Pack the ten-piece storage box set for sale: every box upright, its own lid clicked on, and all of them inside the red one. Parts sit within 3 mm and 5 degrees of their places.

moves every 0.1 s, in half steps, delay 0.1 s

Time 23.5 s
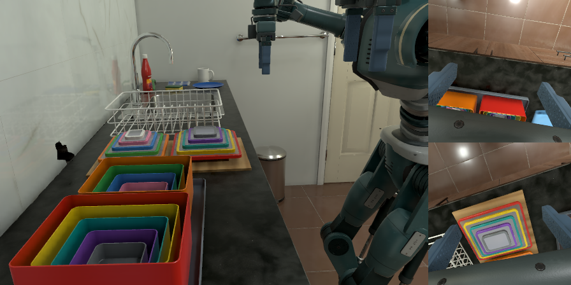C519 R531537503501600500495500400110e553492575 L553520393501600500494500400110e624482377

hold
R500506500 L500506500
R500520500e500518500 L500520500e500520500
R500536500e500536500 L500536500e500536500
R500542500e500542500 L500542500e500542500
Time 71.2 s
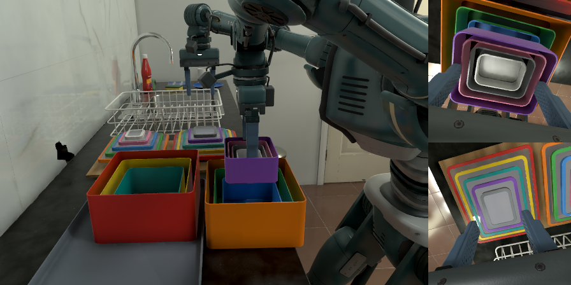C519 R485553511500600500400500498058e545515554 L513564422500600500502500600100e513490349

hold
hold
L500524500
L500550500
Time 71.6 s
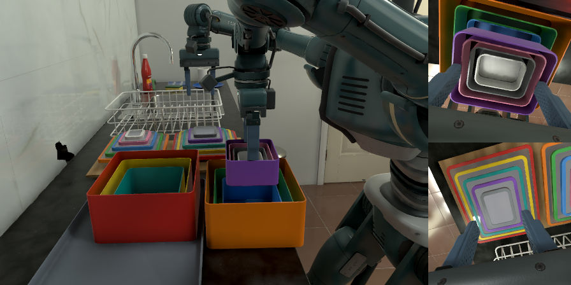C519 R485553511500600500400500498058e545515554 L513565422500600500503500600100e513490349

L500566500
L500572500500498500500
L500570500
L500566500
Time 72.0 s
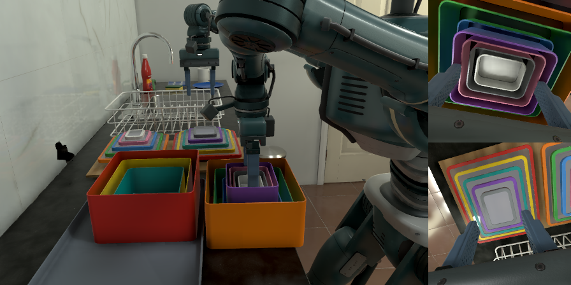C519 R485553511500600500400500498058e545515554 L514580422500600500502500600100e509496351

L500550500
L500530500
L500512500
hold
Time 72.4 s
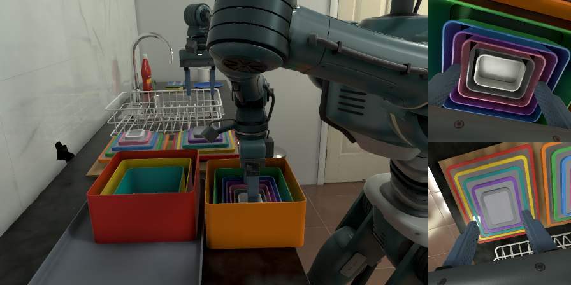C519 R485553511500600500400500498058e545515554 L514589422500600500502500600100e506502354

hold
L500502498500500500490
L500502498500500500490
L500500500500500500490
L500498500500500500467
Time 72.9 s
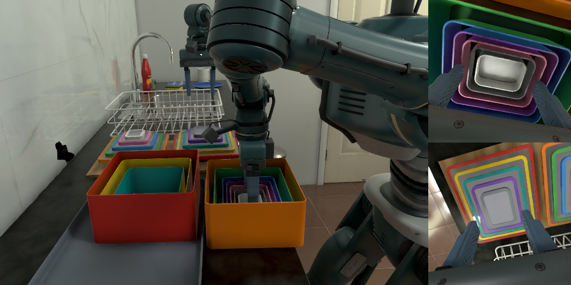C519 R485553511500600500400500498058e545515554 L514590422500600500502500600090e506502354

hold
hold
hold
hold
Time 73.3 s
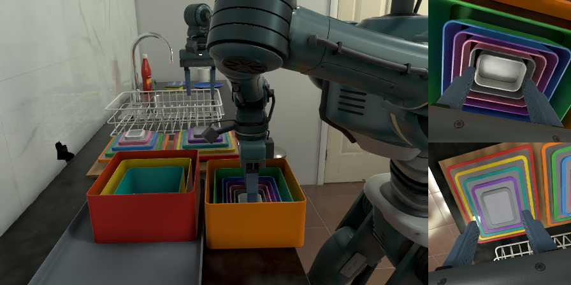C519 R485553511500600500400500498058e545515554 L514590422500600500502500600061e506502354

L500486500
L500462500
R500500498500502500500 L500442498
R502500494500504500500 L500434494e519462481
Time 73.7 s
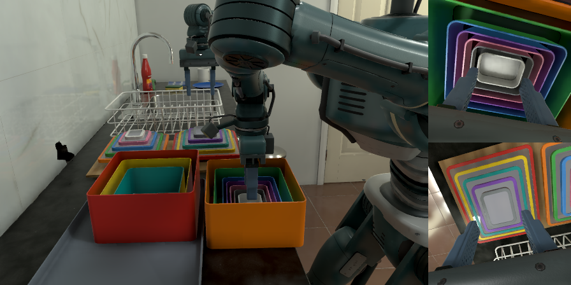C519 R485553511500600500400500498058e545515554 L514586422500600500502500600057e507500353

R507504480500512500500 L499442480
R514510465500524500500 L500462464
R522514447500538500500 L499482462
R529518428498550500500 L498494476
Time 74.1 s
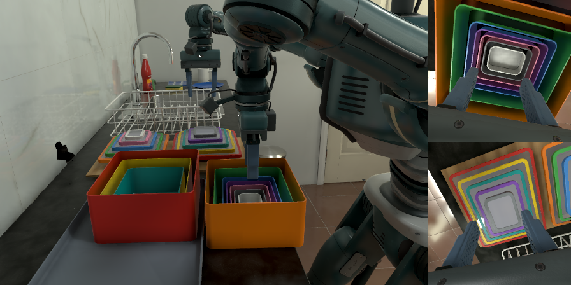C519 R487554507500600500400500508058e544515554 L514574417500600500502500600057e511494346

R534520416498558500500 L499500488
R536522414500562500500e463486478 L501502490
R536522412500562500500e460480473 L499500490
R536522412498562500500e456480467 L499500490
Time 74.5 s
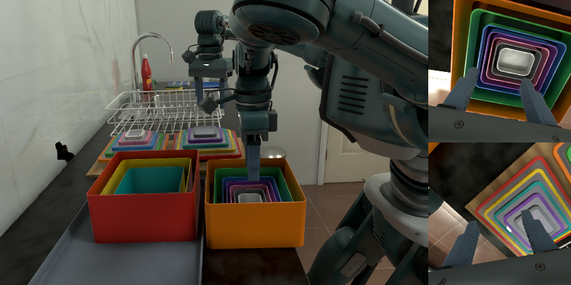C519 R494559489500600501412500548058e538513550 L513573413500600500502500600057e513494342

R536522414498562500500 L501500492
R536520414498562500500 L501500492
R536520412498562500500 L499500490
R536522410498562500500 L499500490
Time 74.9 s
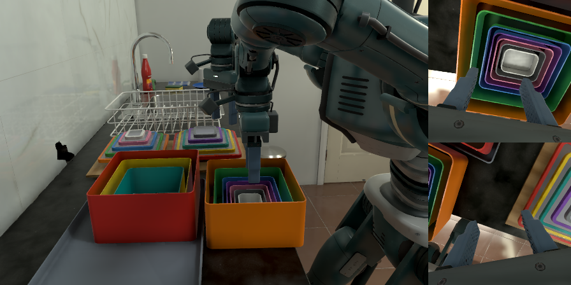C519 R503564470500600501444500583058e527509541 L513573411500600500502500600057e514494340

R536526414498562498500e445480430 L500502474
R534530416498560498500 L500504446
R527532432500548500500 L498506440
R517536457500532500500 L499510456
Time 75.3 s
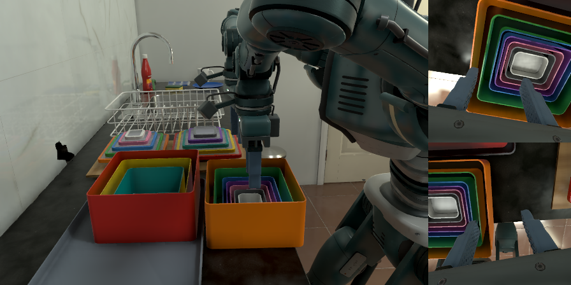C519 R511569451501600500486500599058e514505526 L513573405500600500502500600057e517495333

R507530480498518500500 L499510478498502500500
R502514494
hold
hold
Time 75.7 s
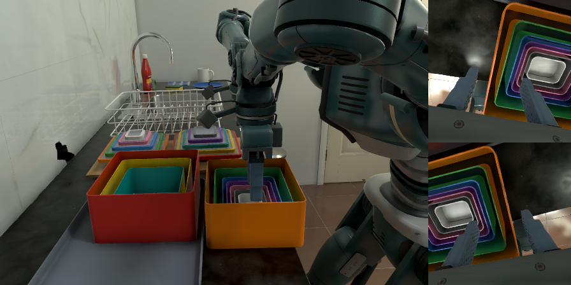C519 R513575445501600500502500600058e510506519 L513575398501600500503500600057e520497327

hold
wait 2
R500500502
hold
hold
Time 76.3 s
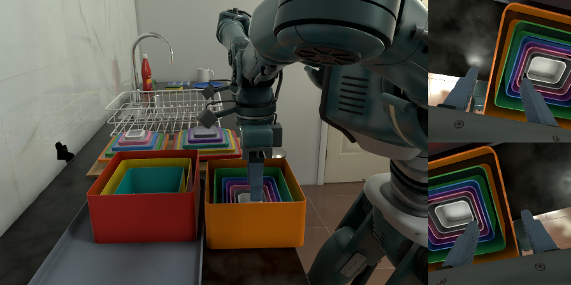C519 R513575445501600500502500600058e510506519 L513575398501600500503500600057e520497327

hold
R502518500 L500518498
R504538500 L500538498500498500500
R504550500 L500550500e485518509
R502550500 L500552500e485518511
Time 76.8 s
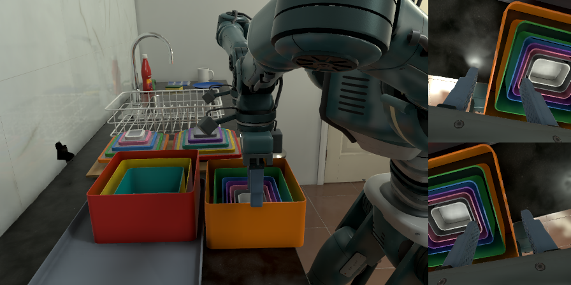C519 R514579445501600500502500600058e509509519 L513579398501600499503501600057e519499327

R502538500 L500538500
R500524502 L500524500
R500512506 L498512496
R499504510 L499504492
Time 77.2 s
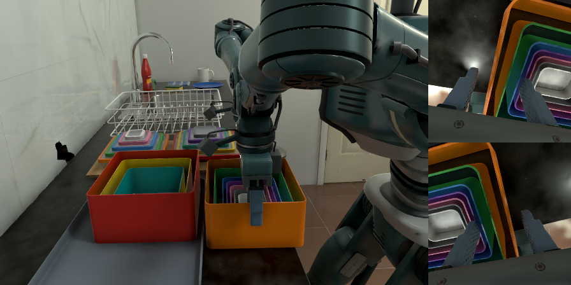C519 R514588445501600500502500600058e508513518 L513588398501600500502500600057e516503329

R499500510 L501500490
R499498510 L501498488
hold
R501500510
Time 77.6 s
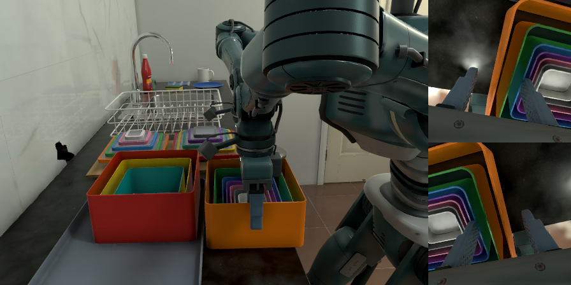C519 R514588446501600499502501600060e508514520 L513588397500600501502499600059e517503328

hold
hold
R501474510 L501474490
R501444510e512462505 L501446490
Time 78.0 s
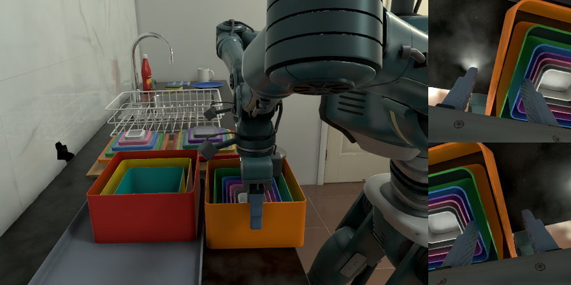C519 R514588446501600498502502600059e509514520 L513588397500600501503499600059e517503327

R499418510e518448507 L499418490
R495404512 L495404490
R481408513 L482406493
R465420516506498500500 L464420496
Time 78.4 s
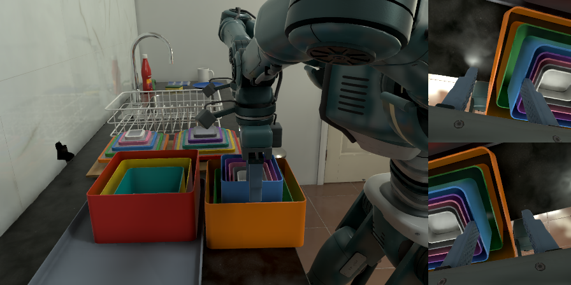C519 R513572446501600498502502600060e512505522 L512572397500600502502498600059e522496325

R443440520 L442440498
R422460523 L424460501496498500500e490486523
R408480526504500498500 L408480504
R396492527 L395492505
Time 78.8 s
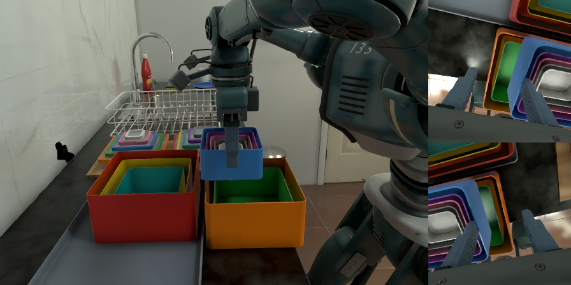C519 R501558448500600498501502600060e514501523 L500558399500600502502498600059e523492327

R394500527 L393500505
R392500529 L391500505496498502500
R394500529e484504473 L393500505
R398502527506498500500 L398502503
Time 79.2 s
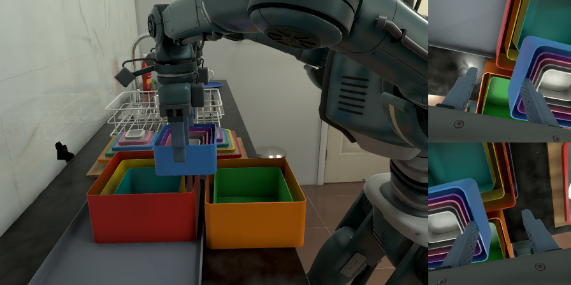C519 R478557451501600498501502600060e511504521 L478557403501600502502498600059e515495337

R422508525 L422510499
R449514521504500500500 L446514494496498502500
R475510516 L473510490
R491504513
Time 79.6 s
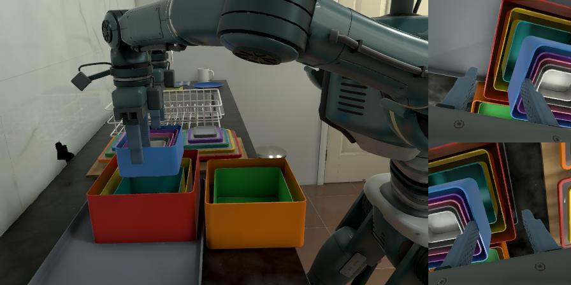C519 R461559454501600499499501600060e508506515 L461559405501600502502498600059e509499347

hold
hold
R495522512 L495522488496496500500
R491548511504498500500 L493546487
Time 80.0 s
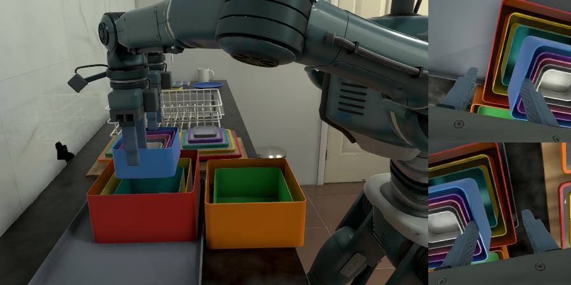C519 R460560454501600498499502600060e507506514 L460560405500600502501498600059e509500347

R491566511 L493564487e492520501
R495572512 L497574488
R499576512 L499574490496498502500
R499576512 L499574490
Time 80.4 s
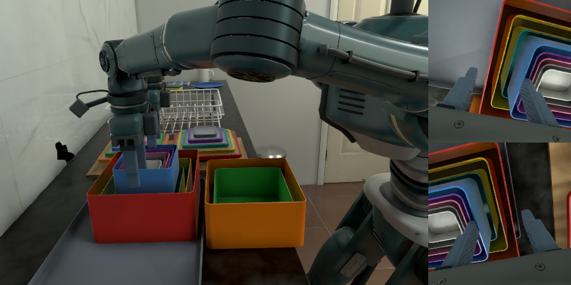C519 R459572454500600498498502600059e506512514 L459572405501600502500498600059e507505348

R499558510 L499558490
R499540510 L499540488
R499522510 L499520490496498500500
hold
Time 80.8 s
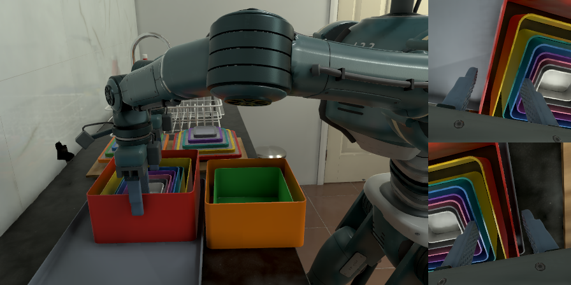C519 R459585454500600499498501600059e505518514 L459585405500600501500499600059e505511348

hold
hold
R501502510 L499502488
R501504510 L499504488
R501504510 L499506488
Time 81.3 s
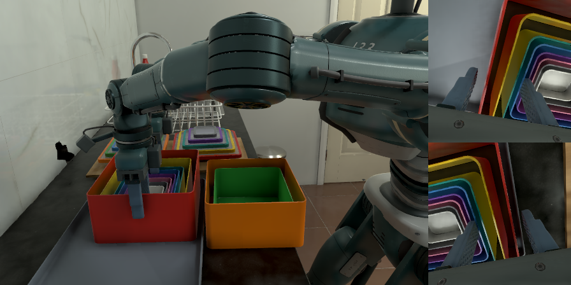C519 R459586454500600499498501600059e505519514 L459586406500600501500499600059e505511348

L499504490
R500502506 L498502494
R500502502 L500500498
R500502498 L500500502
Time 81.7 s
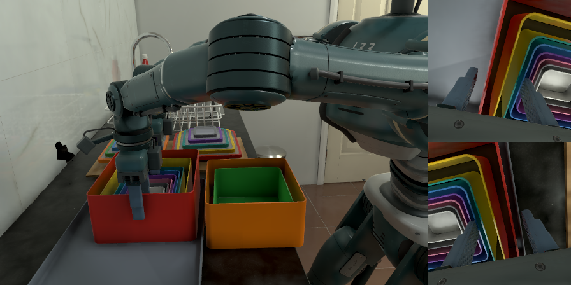C519 R459587454500600499499501600059e505519514 L459587406500600501500499600058e505512349

R500500494 L500500506
R500492494 L500492506
R500486498 L502486500
R499488508 L501488490500502500500
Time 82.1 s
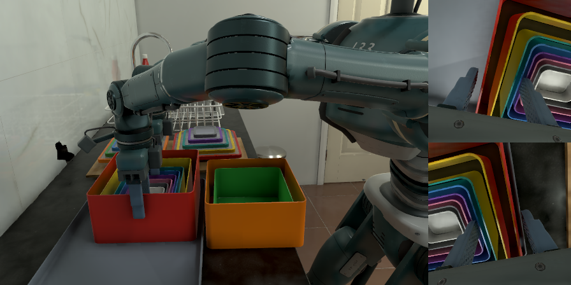C519 R459587453501600500499500600058e504519513 L459586406500600500499500600057e505511350

R501496518500502500500 L499496482
R501500520 L499500480
R499500518 L501500482
R499500512
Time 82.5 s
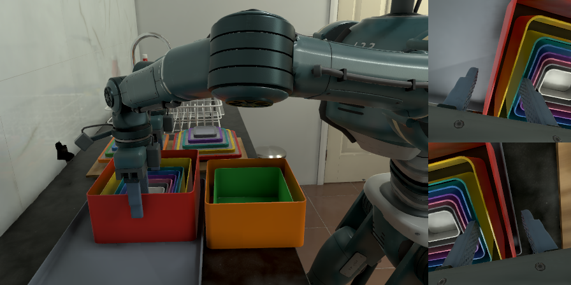C519 R459585456500600500499500600059e505518515 L459585403500600500500500600058e506511347

L499500490
hold
hold
R499476510 L499476488
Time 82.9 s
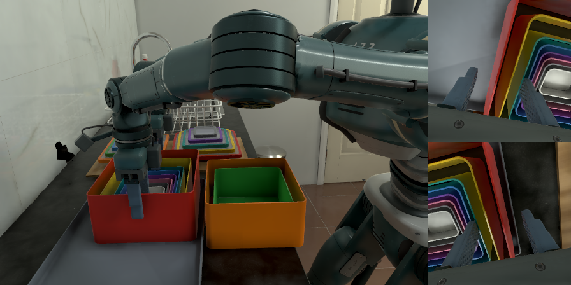C519 R459585456500600499499501600059e506518516 L459585403500600501500499600059e506511346

R499448510 L499448488
R499420510 L499420490
R501406510e508452499 L501406490
R509408511e512452503 L509406489
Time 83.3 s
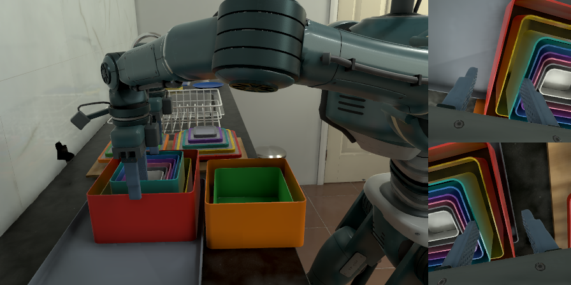C519 R460572456500600499499501600059e506514516 L459572403500600501500499600059e507506346

R524420508e514458507 L523418486
R542438505 L539438483498500500500
R558458502 L555460480
R576480499 L576478477496500500500e535470456
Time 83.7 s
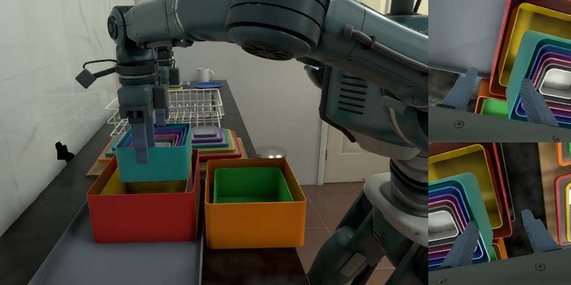C519 R466557455500600499499501600059e509505518 L466557402500600502501498600059e511498342

R592492496504502498500 L590490476
R603498495 L598496475496500500500
R603498495504502500500 L600498475496502500500
R603500495e519482517 L600500475
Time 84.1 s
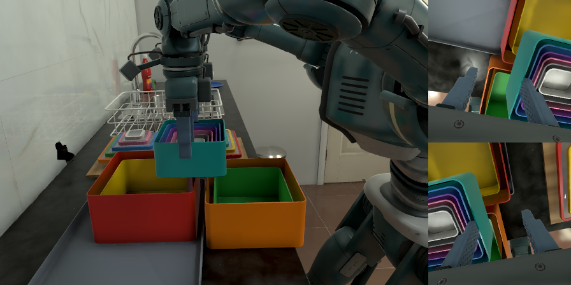C519 R487555452500600499500501600059e513502523 L486555399500600502502498600059e519493332

R603502495504502498500e515480511 L600502475
R596506496e510484507 L594506476
R582514500504502498500e506490502 L580514477
R556524502 L553524482
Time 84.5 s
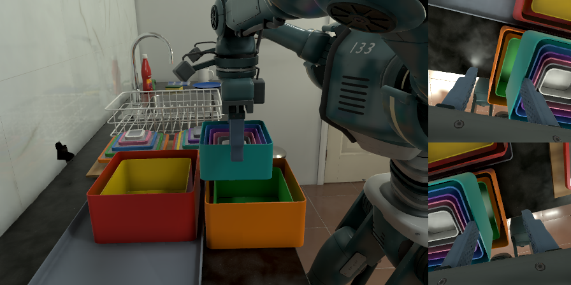C519 R508556449500600499501501600060e516499525 L507555396499600502502498600059e526491324

R532530506 L529528486
R513522509 L513520489
hold
hold
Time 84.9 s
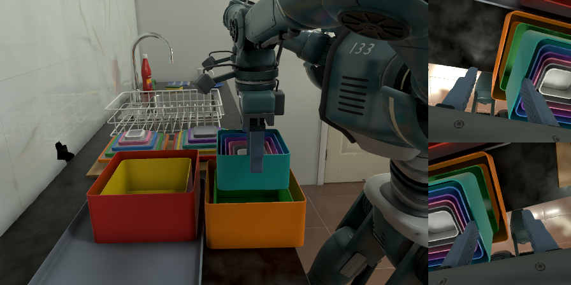C519 R514560449500600498502502600060e516499525 L512560395500600502502498600059e528492321

hold
R501522508 L501524490
R501546508 L501546490
R501562510 L501562490e484516507
R501570510 L501570492
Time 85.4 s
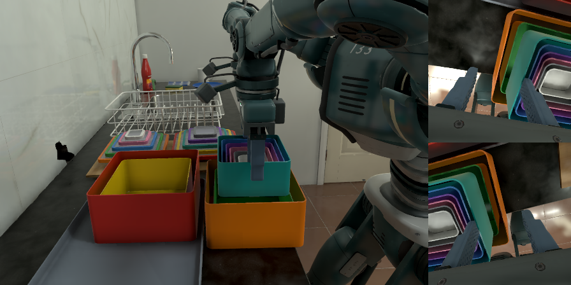C519 R514565449500600499502501600059e515502525 L513565395500600502502498600059e526494322

R501572510 L501572492
R501568508 L499568490
R501556508 L501556490
R501538508 L501538492
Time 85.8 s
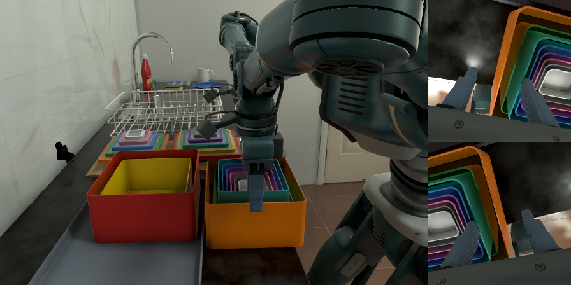C519 R514580449501600499502501600059e511509523 L512580395500600502502498600059e521500323

R501520508 L501520492
hold
L501502492496500500500
hold
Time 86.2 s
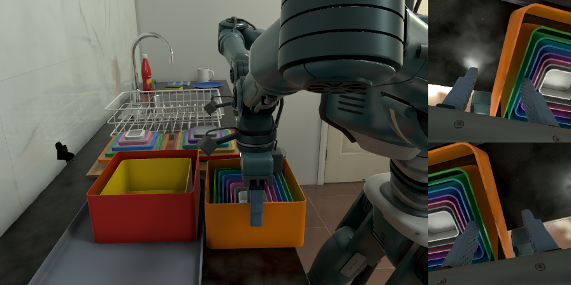C519 R514585449500600499502501600059e510512523 L513585395500600502503498600059e519503324

R499502510
R499504510 L499502492
R499506510 L499504492
R499506510 L499506492
R499506508
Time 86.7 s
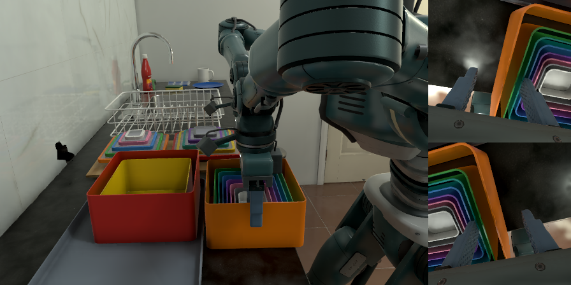C519 R514586449500600499502501600059e510512523 L512585395500600502503498600059e519503324

R500504504 L500504496
R500504500 L500504500
R500504498e495492488 L500502504
R500500494 L500500506
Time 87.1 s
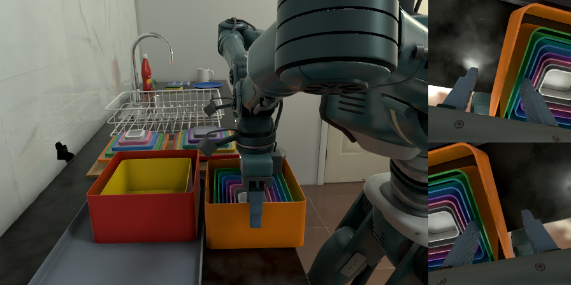C519 R514586449501600499502501600058e510513522 L512586395500600501502499600057e519503325

R500492494 L502492506
R500486500 L502486500
R499490510 L501490490
R501496518 L501496480
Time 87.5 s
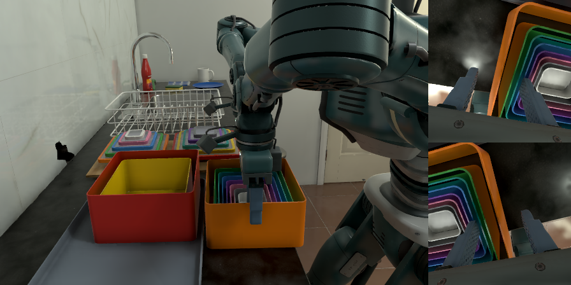C519 R514585448501600500502500600058e509511521 L513585396500600500502500600057e518502326

R501500520 L501500478e517494479
R501500518 L499502482
L499500490
hold
